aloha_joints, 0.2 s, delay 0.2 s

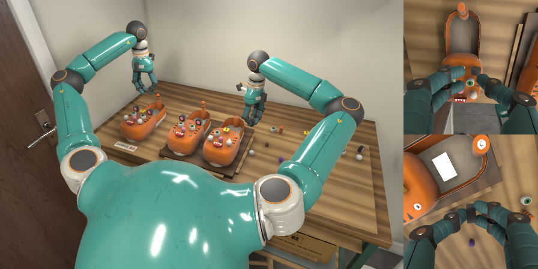R joints 119 62 -68 94 103 -101 94, 521 -153 123, 0 0 -100, 84 -55 0, 6, tips 0 -11 145, 12 12 147, -12 12 146. L joints 125 70 -73 76 -76 108 -65, 566 283 187, 0 1 -100, -19 -98 -1, 16, tips 0 17 146, 12 -16 147, -12 -16 146. Torso joints 394. Base. Camera -271 -163 678, 76 20 -62, 23 -97 -3
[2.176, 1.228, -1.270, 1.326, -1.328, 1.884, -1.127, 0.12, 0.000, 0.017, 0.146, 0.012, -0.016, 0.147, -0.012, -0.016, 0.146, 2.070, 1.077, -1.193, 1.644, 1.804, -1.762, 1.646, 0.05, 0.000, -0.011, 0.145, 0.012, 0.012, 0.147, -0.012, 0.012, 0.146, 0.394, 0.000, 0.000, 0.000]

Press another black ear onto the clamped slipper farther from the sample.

[2.176, 1.229, -1.270, 1.327, -1.328, 1.884, -1.127, 0.13, 0.000, 0.017, 0.146, 0.012, -0.016, 0.147, -0.012, -0.016, 0.146, 2.158, 0.889, -1.155, 1.652, 1.852, -1.801, 1.587, 0.00, 0.000, 0.010, 0.134, 0.012, -0.006, 0.139, -0.012, -0.006, 0.138, 0.394, 0.000, 0.000, 0.000]
